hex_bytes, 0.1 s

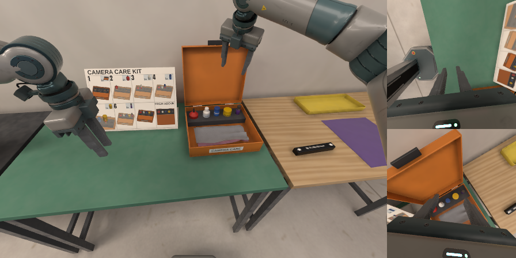R 166 255 634, 8 91 41, 84 16 -51, 80. L -270 364 299, 9 100 2, -11 -1 99, 30. Base. Head 0 44. Camera 561, 0 69 72, 100 0 0

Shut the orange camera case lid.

88A7727BC84684F72F5258D07A97CB800800800C41800800800800800
